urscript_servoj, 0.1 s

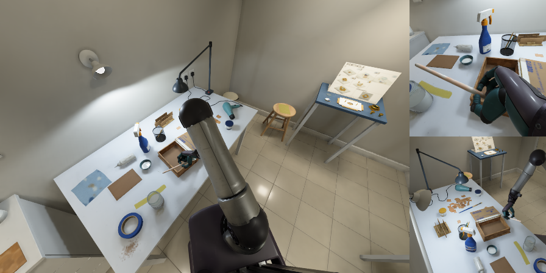R joints -20 55 -22 113 -76 -66 77, 441 191 112, -36 55 -75, 84 54 0, 0, tips 18 36 106, 19 56 107, 6 45 63, -10 43 55, -22 42 51. Torso joints 726. Base. Camera 19 138 849, 64 -14 -76, -21 -98 0
servoj([-0.3438, 0.9599, -0.3776, 1.9772, -1.3297, -1.1487, 1.3426])
rq_move(255)
set_thumb([0.018, 0.036, 0.106])
set_index([0.019, 0.056, 0.107])
set_middle([0.006, 0.045, 0.063])
set_ring([-0.010, 0.043, 0.055])
set_little([-0.022, 0.042, 0.051])
set_torso([0.726])
set_base([0.000, 0.000, 0.0000])

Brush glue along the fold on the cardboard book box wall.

servoj([-0.4112, 0.8660, -0.4101, 2.0426, -1.3213, -1.0612, 1.3176])
rq_move(254)
set_thumb([0.021, 0.051, 0.098])
set_index([0.021, 0.043, 0.099])
set_ring([-0.011, 0.043, 0.055])
set_little([-0.022, 0.042, 0.050])
set_base([0.000, 0.000, -0.0003])
